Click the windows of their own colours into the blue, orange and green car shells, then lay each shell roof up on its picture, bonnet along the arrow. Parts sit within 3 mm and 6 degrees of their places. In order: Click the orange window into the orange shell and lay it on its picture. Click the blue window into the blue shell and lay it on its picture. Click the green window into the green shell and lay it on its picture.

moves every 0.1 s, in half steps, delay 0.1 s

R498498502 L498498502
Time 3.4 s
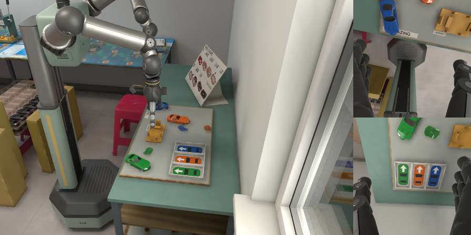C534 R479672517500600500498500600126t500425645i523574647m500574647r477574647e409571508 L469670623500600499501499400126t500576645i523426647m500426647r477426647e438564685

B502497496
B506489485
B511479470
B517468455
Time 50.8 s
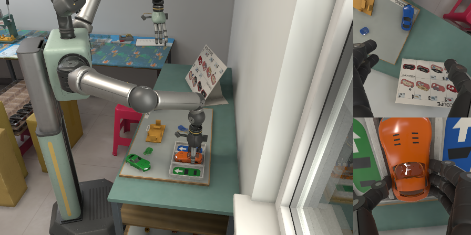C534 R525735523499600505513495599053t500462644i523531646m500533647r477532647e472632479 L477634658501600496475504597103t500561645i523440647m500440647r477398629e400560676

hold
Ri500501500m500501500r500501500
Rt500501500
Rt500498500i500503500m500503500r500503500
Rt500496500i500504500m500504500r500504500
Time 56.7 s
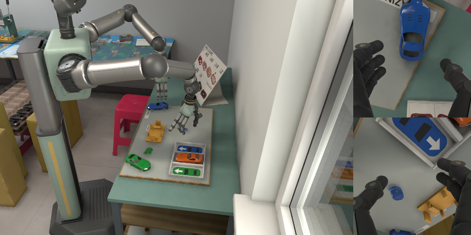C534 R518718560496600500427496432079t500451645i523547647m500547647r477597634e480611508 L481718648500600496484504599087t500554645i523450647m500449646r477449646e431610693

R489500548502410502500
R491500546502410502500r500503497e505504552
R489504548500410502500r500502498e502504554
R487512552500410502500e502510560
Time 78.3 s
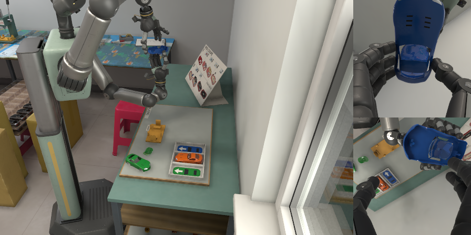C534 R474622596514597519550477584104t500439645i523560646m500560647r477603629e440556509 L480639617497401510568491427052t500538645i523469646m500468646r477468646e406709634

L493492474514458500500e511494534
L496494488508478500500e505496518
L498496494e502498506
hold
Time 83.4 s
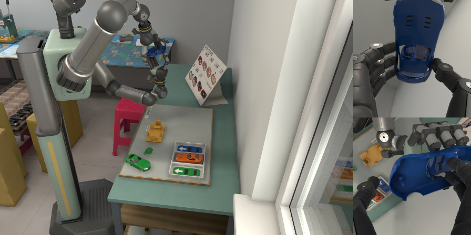C534 R474636596518594530550465579103t500439645i523560647m500560647r477603629e448564499 L480638612496400500585496447052t500538644i523469646m500468646r477468646e408708643

B500500483
B500500471
B500501460
R496496498 B499501450
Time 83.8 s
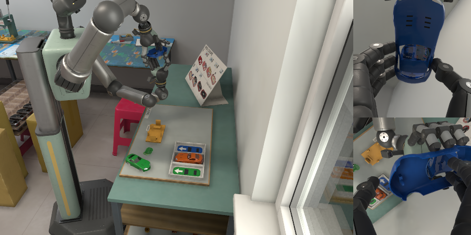C534 R475636591519594529554465577104t500439645i523560647m500560647r477603629e444564495 L481638606496400500582496443052t500538644i523469646m500468646r477468646e411708641

B499501440
R496498500 B499501434
B500501429
B500501424
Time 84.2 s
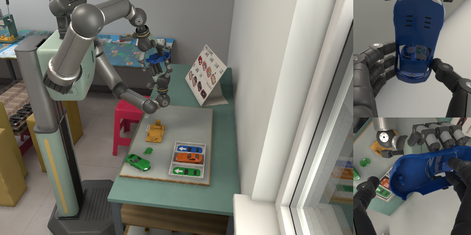C534 R475636573524594526566465566104t500438645i523560647m500560647r477603629e428564483 L484638586496400501571496430052t500538644i523469646m500468646r477468646e422708632

B499501423
B499501425
B499500427
B500500431
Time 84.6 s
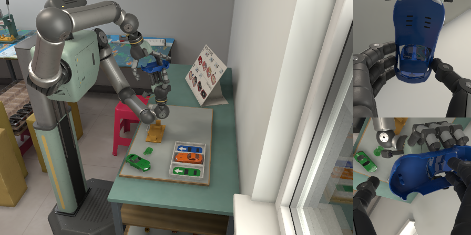C534 R472636547529594520580465549104t500438645i523560647m500560647r477603629e405564472 L483638558496400502553496415052t500538644i523469646m500468646r477468646e433708618

B500501437
B499501445
B499501455
B500500466
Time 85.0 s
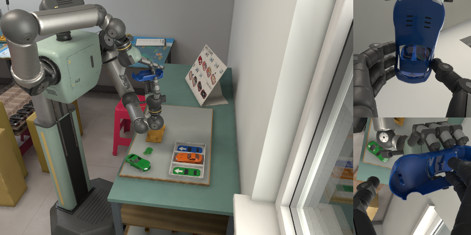C534 R464636527533594514588465533104t500438645i523560647m500560647r477603629e384564466 L477638536496400502536496407052t500538644i523469646m500468646r477468646e440708604

B500500477
B500500490
hold
hold
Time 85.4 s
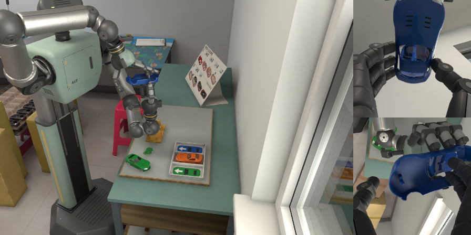C534 R459636520534593511590464526104t500438645i523560647m500560647r477603629e376564465 L474638528496400503528496404052t500538644i523469646m500468646r477468646e441708598

hold
hold
hold
R498494500
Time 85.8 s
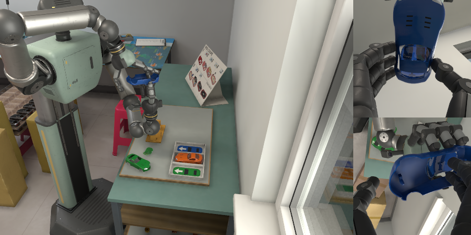C534 R460636521534594511590465526104t500438645i523560647m500560647r477603629e376564465 L474638528496400503529496404052t500538644i523469646m500468646r477468646e442708599

R498484496
R496462486498498502500
R493444470496498506500
R490452438494496512500 L498500500504500500500
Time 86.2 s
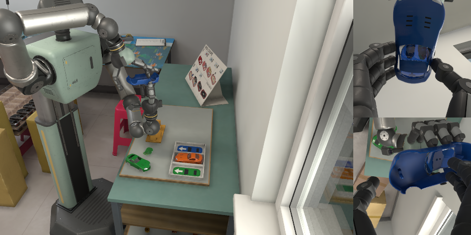C534 R460632519533594511590465527104t500438645i523560647m500560647r477603629e374563465 L474638528496400503529497404052t500538644i523469646m500468646r477468646e442708599

R487474406490494516500e480488509 L502504494512502498500
R485498388489492520500e486490510 L511514482530506495500
R485516384487492520500e498494508 L515526472548510491500
R487526388487492520500e508496508 L523540465568512490500
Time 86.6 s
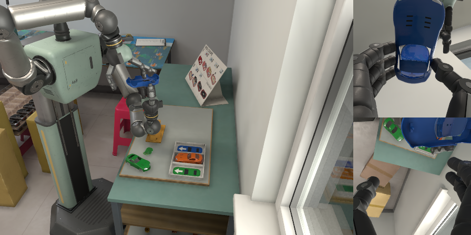C534 R457626499522597506592477533104t500438645i523560647m500560647r477603629e369560467 L475639525495401491526507404052t500538644i523469646m500468646r477468646e448706606

R487526392487492520500e516496510 L527550459580512488500
R487522408488494516500e520496513 L527560459586512488500
R488518426490494512500 L529568461590512491500
R489512456494496508500 L529572467590510493500
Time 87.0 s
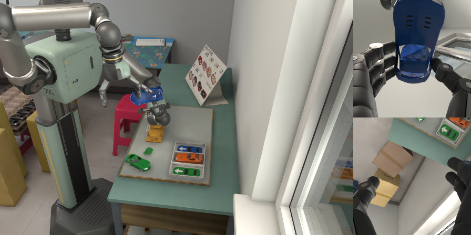C534 R454632475508600499592493539104t500438645i523560647m500560647r477603629e371560468 L481650515485421441521556420052t500538644i523470646m500468646r477468646e470690632

R493506480 L529576475590508495500
L532582483590506497500
R498498500498500500500 L534584491590502497500
L538584499590500497500
